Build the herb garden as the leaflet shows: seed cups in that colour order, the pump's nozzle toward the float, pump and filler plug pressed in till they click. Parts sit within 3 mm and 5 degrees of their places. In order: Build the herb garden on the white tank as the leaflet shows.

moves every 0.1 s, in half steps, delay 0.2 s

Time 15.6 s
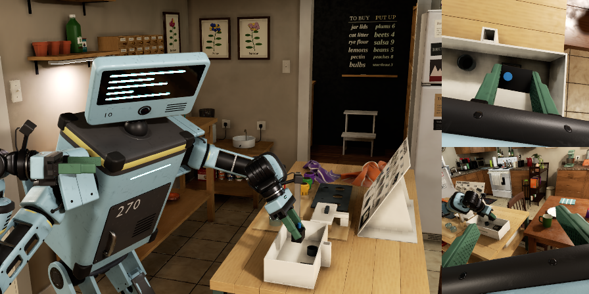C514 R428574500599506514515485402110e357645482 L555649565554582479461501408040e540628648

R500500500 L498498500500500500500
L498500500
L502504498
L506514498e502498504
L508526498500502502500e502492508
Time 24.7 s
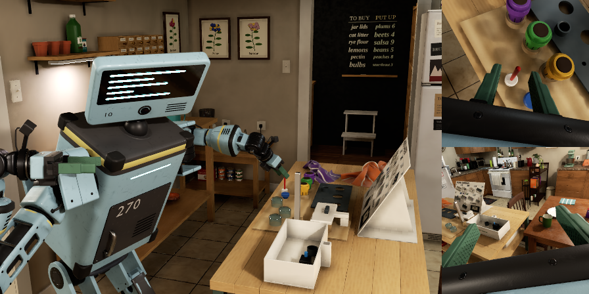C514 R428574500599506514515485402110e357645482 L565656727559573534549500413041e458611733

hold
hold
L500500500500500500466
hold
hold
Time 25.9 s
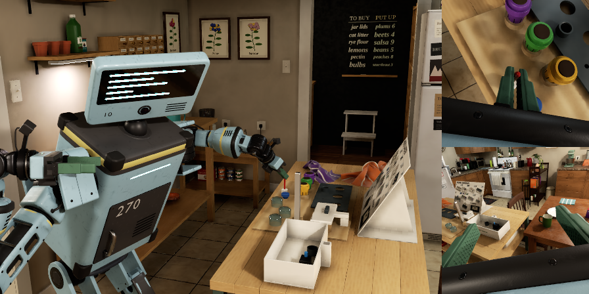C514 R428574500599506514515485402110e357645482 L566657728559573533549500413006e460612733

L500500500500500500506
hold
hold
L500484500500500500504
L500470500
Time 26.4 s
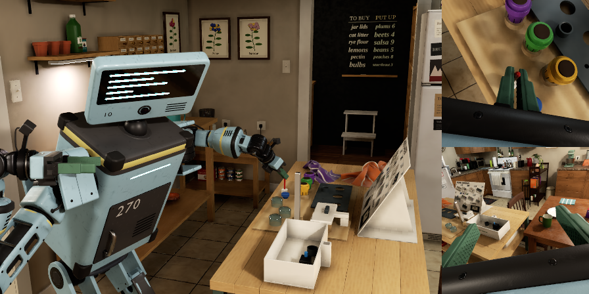C514 R428574500599506514515485402110e357645482 L566657728559573533549500413006e460612733

L500462500
L500460500
L500474500
hold
hold
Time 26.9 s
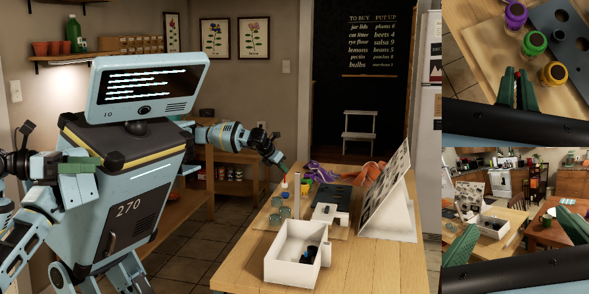C514 R428574500599506514515485402110e357645482 L566650728559573533549500413006e460610733

hold
L509484468500506500500
L516466435500512500500e524500501
L519456417500516500500e538496499
L523452411498518500500e544492498
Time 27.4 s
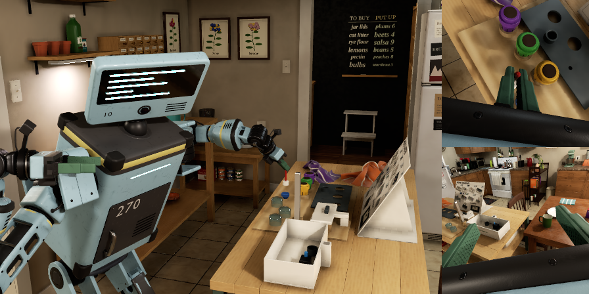C514 R428574500599506514515485402110e357645482 L567646723561573531546500411006e461609733

L523452409500518500500e552492496
L523452409500518500500e560490492
L521454407500518500500e566492488
L521454405500518500500
L519458403500518500500
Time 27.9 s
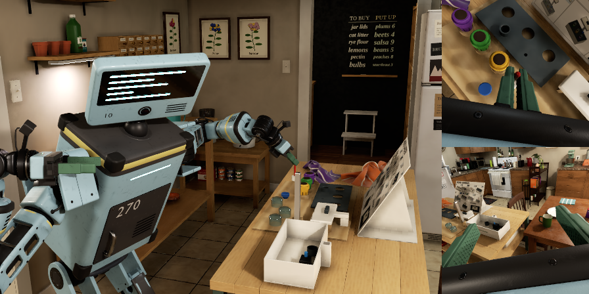C514 R428574500599506514515485402110e357645481 L573633699565573521531500405006e474607732

L517464403500518500500
L514468401500518500500
L512472397500518500500
L510478396500518500500
L508482396498518500500
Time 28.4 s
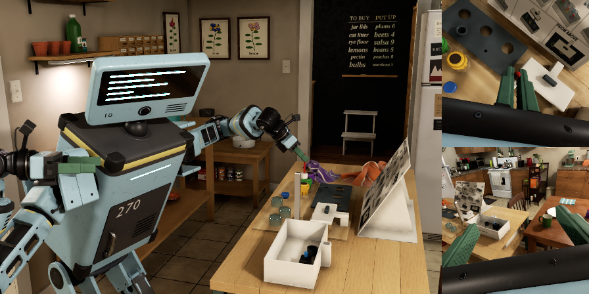C514 R428574500599506514515485402110e357645481 L577623672567573510514500401006e494604726

L506488396498518500500
L504492396500518500500
L502496394500518500500
L500498394500518500500e564486442
L498500394500518500500e560486438
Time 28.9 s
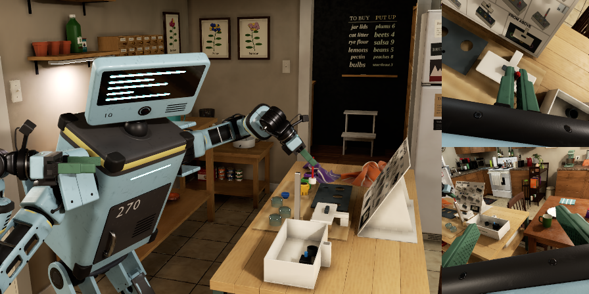C514 R428574500599506514515485402110e357645481 L579619643568573498497500400006e514601714

L498504394500518500500e556486436
L496510394500518500500e550490436
L490512396498518498500
L484524401500518500500
L479538405500518500500
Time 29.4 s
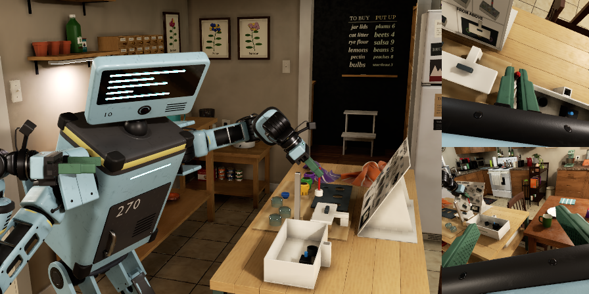C514 R428574500599506514515485402110e357645482 L578620613566574487480500402006e530598697

L469554419500518500500
L462568437500518500500
L458578453498518500500e507522484
L463580467498518500500
L477572481500514500500
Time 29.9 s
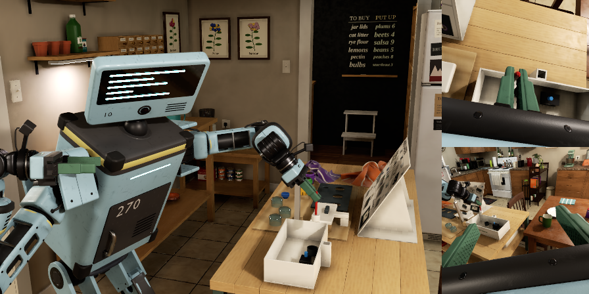C514 R428574500599506514515485402110e357645482 L571634591563574476464501407006e538601681

L488560490500510502500
L496532496500506500500
hold
hold
hold
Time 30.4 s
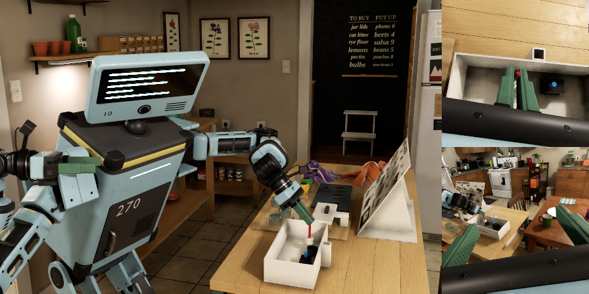C514 R428574500599506514515485402110e357645482 L566649587561573470455500411006e538607680

L506502496
L512506494
L512510494
L510510494
L504512496
L500516500
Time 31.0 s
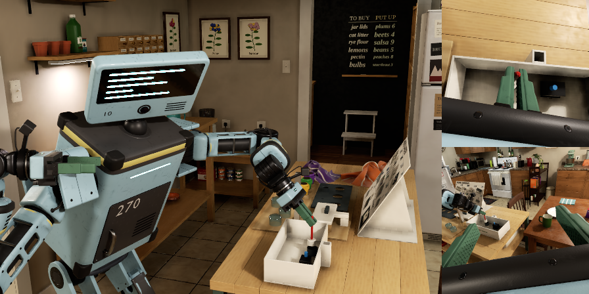C514 R428574500599506514515485402110e357645482 L568650586561574470455500411006e539607680

L500524500
L500530500
L500526500
L500518500
L500510500
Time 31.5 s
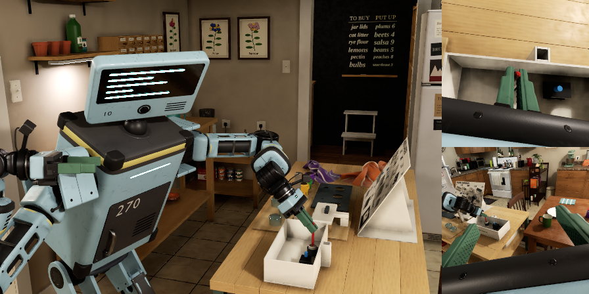C514 R428574500599506514515485402110e357645482 L569655586561574470455500411006e539610679

L500506500500502502500
hold
L500506500500500502500
hold
hold
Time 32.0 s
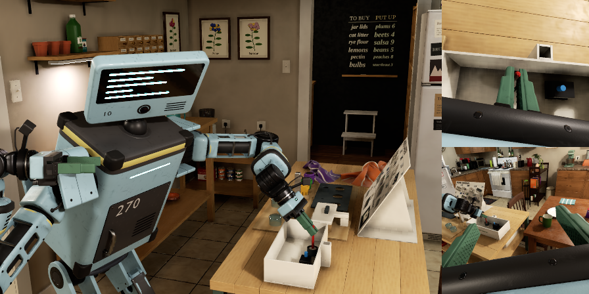C514 R428574500599506514515485402110e357645482 L569657586561573469454500411006e538611679

L500506500500500502520
hold
hold
hold
hold
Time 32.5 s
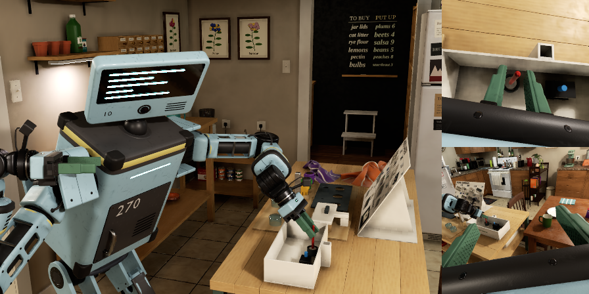C514 R428574500599506514515485402110e357645482 L569658586560574469455500411026e538611679

hold
L492482504e500488502
L484464509e498482508
L478456511e498478508
L478450513502500500536
L487434518502494504500
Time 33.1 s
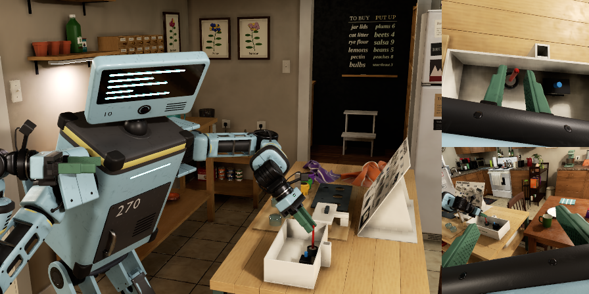C514 R428574500599506514515485402110e357645482 L566653587560574469455500411026e538609680

L495418526502488506500
L505412534504488508500
L516412541504486508500
L524424559504486508500
L531440575504486508500e476474547
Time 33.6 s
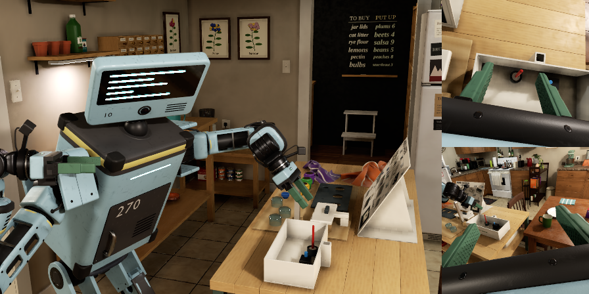C514 R428574500599506514515485402110e357645482 L565632594559577475462500408062e537601683

L533458587502486508500e468484557
L533472595502486508500
L532488599502486510500
L534492599502486508500
L534498599502486508500
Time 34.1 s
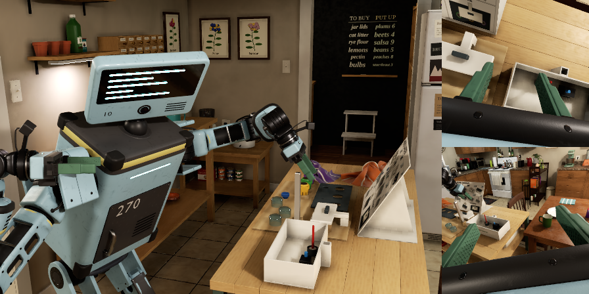C514 R428574500599506514515485402110e357645482 L573619617555582485474500403062e530596696

L532500599502486508500
L532502599502486508500
L532504599502486510500
L530510599500486508500
L530516599500484508500
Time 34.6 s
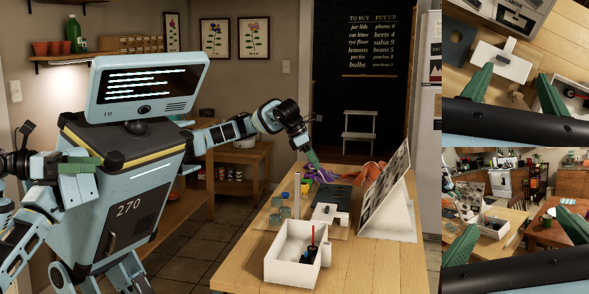C514 R428574500599506514515485402110e357645482 L582619644550587493487500401062e519599709

L530522597500484508500
L529526595500486508500
L529534593502486508500
L529540591500486508500e484508513
L527546589500486508500e486510511
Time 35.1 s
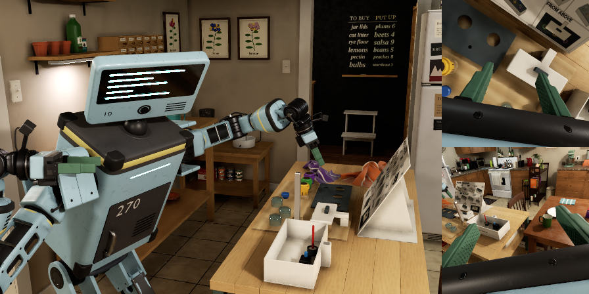C514 R428574500599506514515485402110e357645482 L590625671543590500501499400062e511600717

L525550587500486508500e490506508
L525554583500486508500e494502506
L525558581500486508500e500502500
L525560579498486508500e506502496
L523562579498486508500e512502492
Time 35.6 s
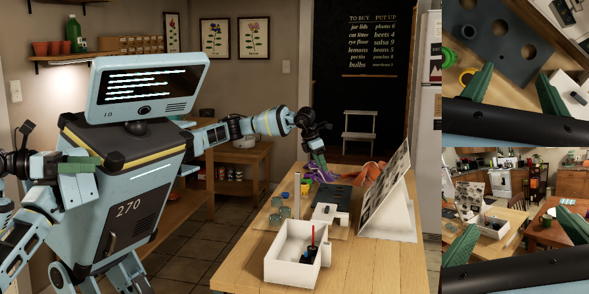C514 R428574500599506514515485402110e357645482 L598639695535594505514500401062e508602719

L523560579498486506500e518502487
L523558577498488506500e525504481
L523552569500488506500
L518542553500490504500
L509524530
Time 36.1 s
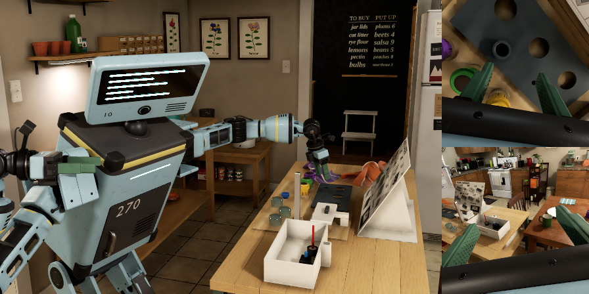C514 R428574500599506514515485402110e357645482 L603654715527596506526499403062e512603716

L504506510500498500500
hold
hold
L510526502
L518550505
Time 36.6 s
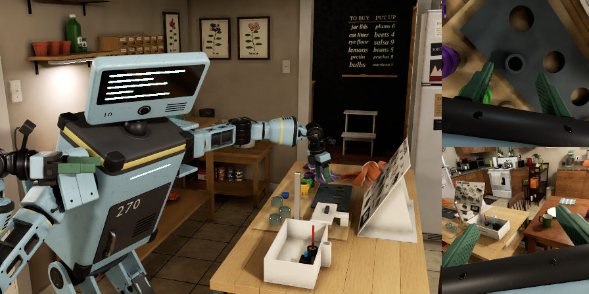C514 R428574500599506514515485402110e357645482 L606660723525597507530499405062e516603713

L518552503502500502500
L512540504
L506522502
hold
hold
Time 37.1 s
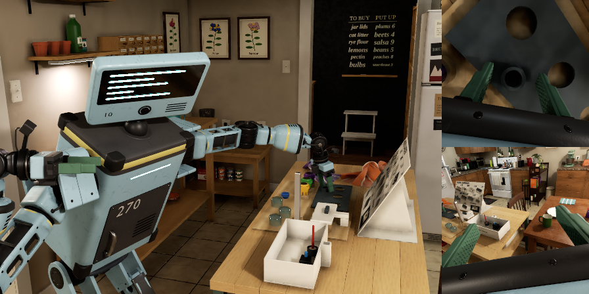C514 R428574500599506514515485402110e357645482 L610671724524597508531501405062e521606708

L500500500500500500460
L500500500500500500460
L500500500500500500460
L498500500500500500461
hold
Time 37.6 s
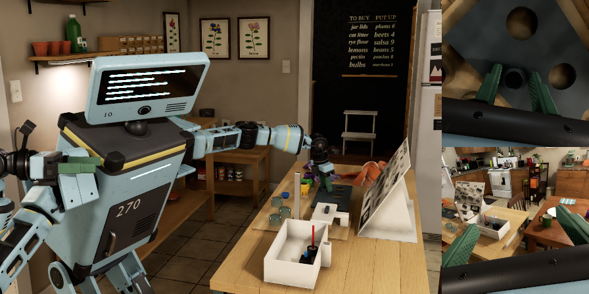C514 R428574500599506514515485402110e357645482 L610671724524597508531501405034e521606707

L500500500
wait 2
L500478500
L500456500
L500442500
L500440498
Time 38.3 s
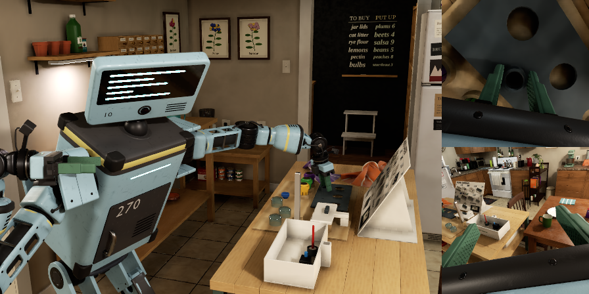C514 R428574500599506514515485402110e357645482 L610669724524597509530501405034e521606708

L500460498
hold
hold
hold
L493476478498514498500
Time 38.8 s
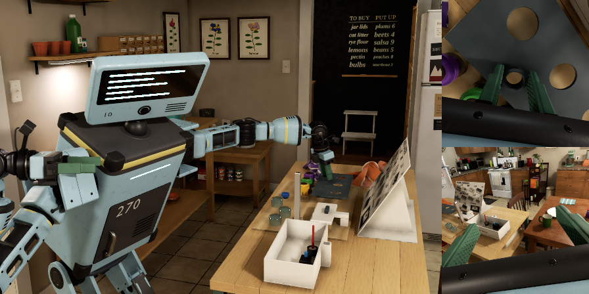C514 R428574500599506514515485402110e357645482 L609658724524597509531501405034e520604709

L486450454498528498500
L480440445498534500500
L480440443498536500500
L482440443498536500500
L482440443498536502500
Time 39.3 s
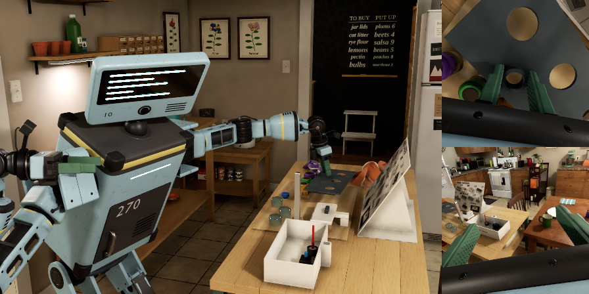C514 R428574500599506514515485402110e357645482 L608651718526596505517500401034e516602712

L482440443500536500500
L482440441500536500500
L480440443498536500500
L480440441498536502500
L480444439498536502500
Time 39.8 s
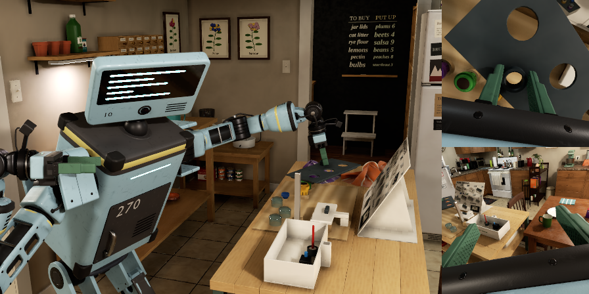C514 R428574500599506514515485402110e357645482 L602634701526596496479501402034e514601714

L478448437498536500500
L476452435498536500500
L475456431498536500500
L475462429500536500500e515488483
Re502502502 L473466429500536502500e515484483
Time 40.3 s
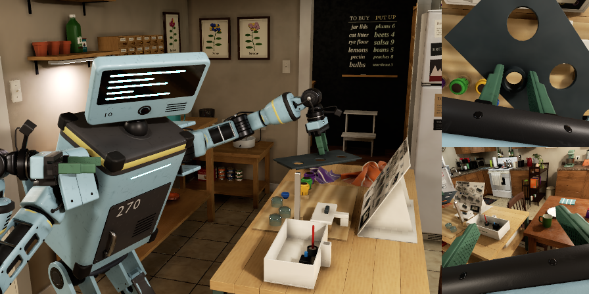C514 R428574500599506514515485402110e357645482 L596619684523596486447501415034e517599711

L473470427498536502500
L473476425498536500500
L471482423500536500500
L469488421500534502500
L471492421498534502500
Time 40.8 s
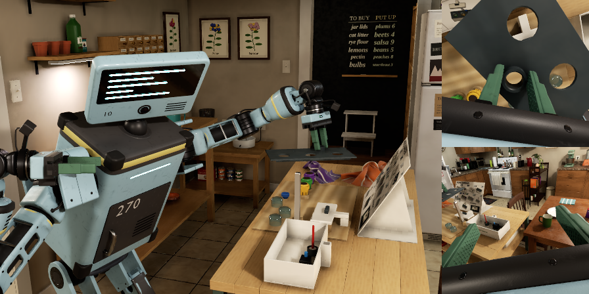C514 R428574500599506514515485402110e357645482 L588610664517596480421501439034e521596707

L471494423498536500500
L469498423498536500500e517488475
L469498423498536502500e519486471
L471498423500536502500e521486467
L471500421500536500500e525492463
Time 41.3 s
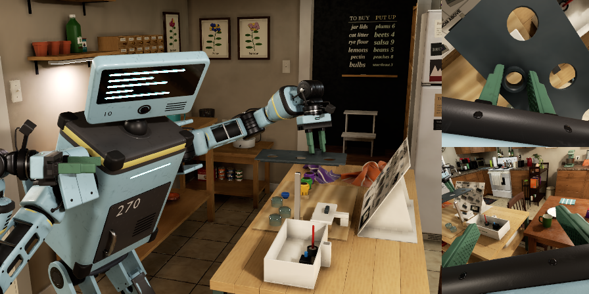C514 R428574500599506514515485402110e357645482 L581608644510596476406501466034e527594701

L471496421498536500500e525494461
L469500423498536502500e524492457
L469500425500536502500e524490453
L469498425500536500500e524488449
L471496423500536500500
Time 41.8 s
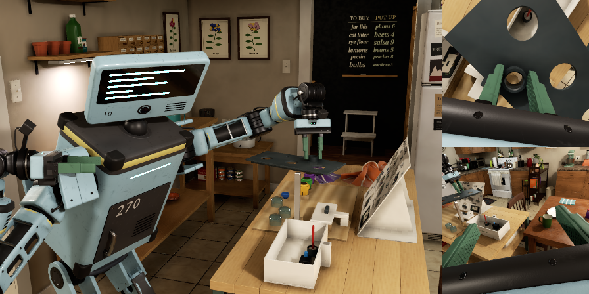C514 R428574500599506514515485402110e357645482 L572608620500596473400501504034e533591690

L469498423500536502500
L471500423498534502500
L471500425498534500500
L469504425500536500500
L469510425500536500500
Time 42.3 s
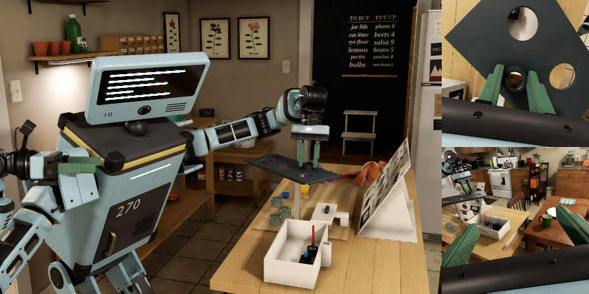C514 R428574500599506514515485402110e357645482 L564608599491596475407501537034e539589675

L471518427500536502500
L474528433500536502500e508502442
L476542441500536500500
L480554451500534500500
L485566465500534502500
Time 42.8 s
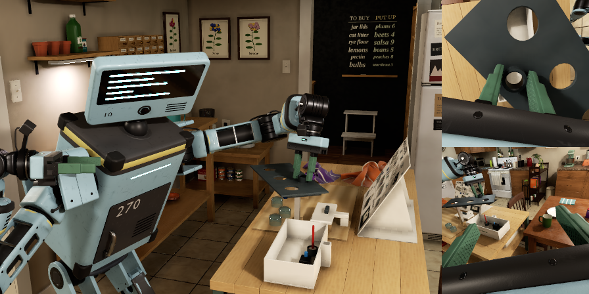C514 R428574500599506514515485402110e357645482 L556613579483596480426501567034e543589657

L489574480500536502500
L494578494500536500500
L498578502500534500500
L500570506500530500500
L500558508500526500500
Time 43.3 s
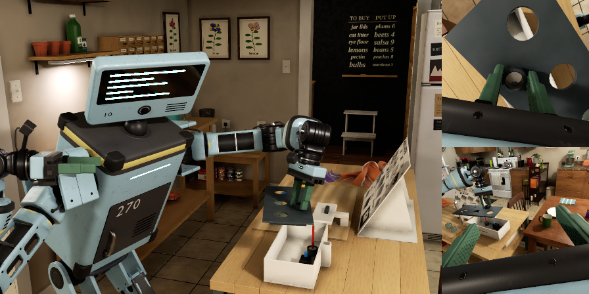C514 R428574500599506514515485402110e357645482 L552631570477596486453501588034e544598649

L500532506502514500500
L500508502502504502500
hold
hold
L513504482502500498500
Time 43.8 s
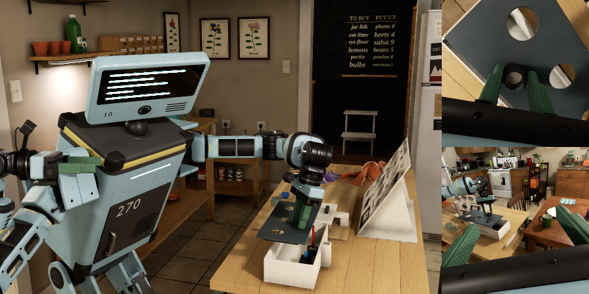C514 R428574500599506514515485402110e357645482 L552644571475596491471501596034e544604649

L525508461502500496500
L523512461
L517514473502498498500
L510514488
L502510496
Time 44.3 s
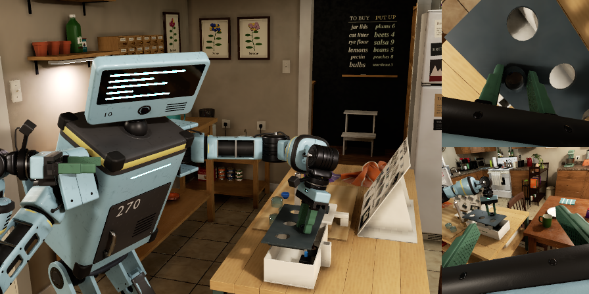C514 R428574500599506514515485402110e357645482 L556646565476597492471501596034e544604641

L500508500
L500508500
hold
hold
hold
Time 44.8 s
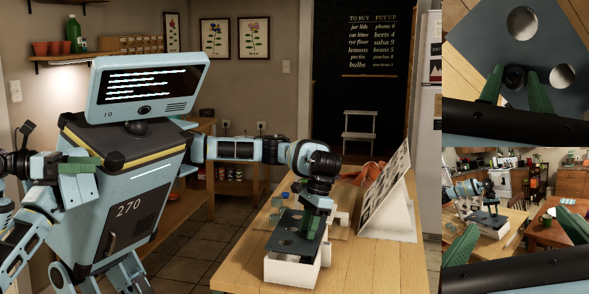C514 R428574500599506514515485402110e357645482 L557649563477597492470501595034e544605639

L500510502
L500520502e500502504
L500526500
L500522500
L498518500
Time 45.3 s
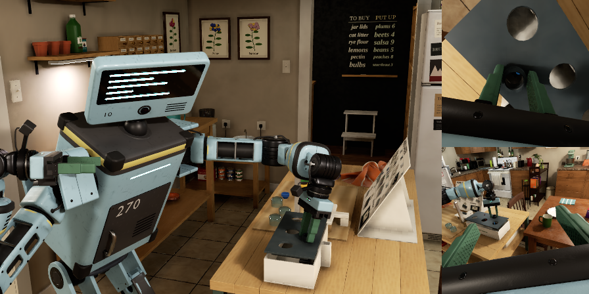C514 R428574500599506514515485402110e357645482 L557652563476597492470501595034e544606640

L500512500
L500508500
hold
hold
L500504502500500500515
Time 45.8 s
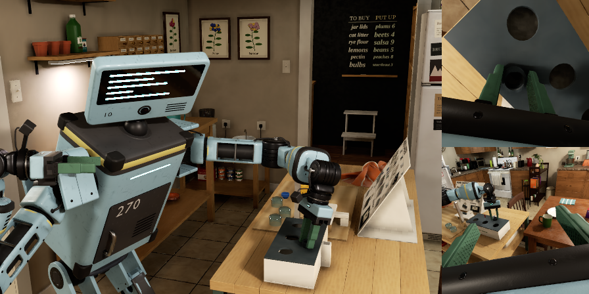C514 R428574500599506514515485402110e357645482 L557656563477597491470501595034e544608640

hold
hold
hold
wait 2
L500472498
L498442500
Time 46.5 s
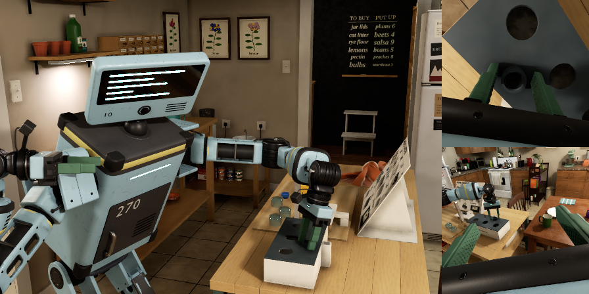C514 R428574500599506514515485402110e357645482 L557656564477597491470501595049e544608640

L490430506
L481432515
L467436525
L455442534
L451446536
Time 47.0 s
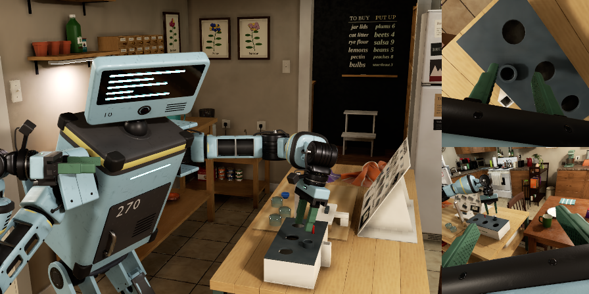C514 R428574500599506514515485402110e357645482 L555643565477597491470502595049e544602642

L455452534
L463460525
L471470519
L484482511
hold
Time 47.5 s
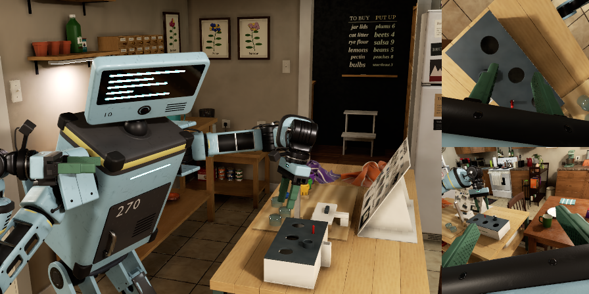C514 R428574500599506514515485402110e357645482 L542628574477597491470502595049e544597651

hold
hold
B500500503
B500500513
B499499528
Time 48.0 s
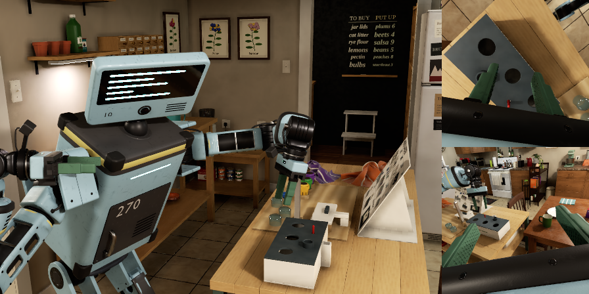C514 R428574500599506514515485402110e357645482 L541626575477597491470501595049e544596652

B499498542
B499498553
B498498562
B498497568
B498497571
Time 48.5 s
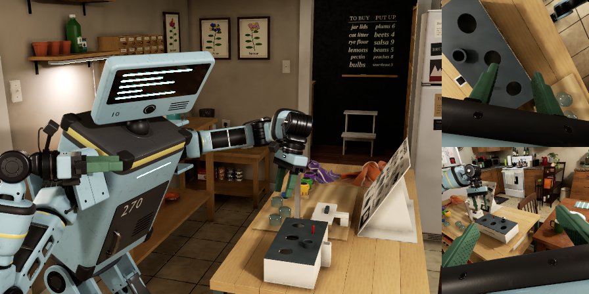C514 R443574503596506528529485405110e372645476 L544626594478597488456501590049e537596668

B498497571
B498497568
B499498562
B499498553
L500500500 B499498542
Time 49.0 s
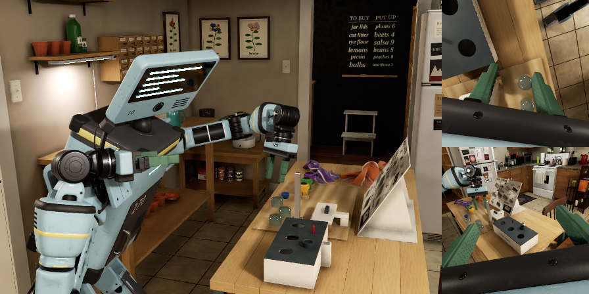C514 R465574513586506551551485415110e407645469 L542626625482597483436501577049e515596698

B499499529
B500500515
hold
hold
hold
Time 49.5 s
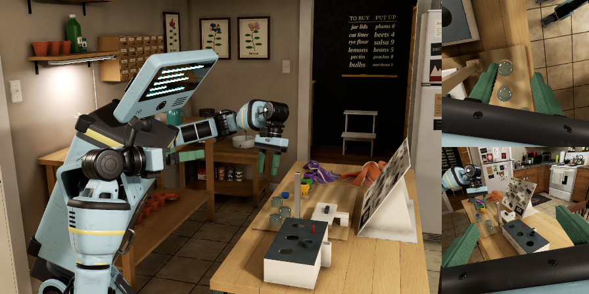C514 R477574522578506562562485423110e425645470 L537626643484597480426501567049e500596712

hold
hold
hold
L503508514498486502506
L507514528494470504500
L507518534492464504500
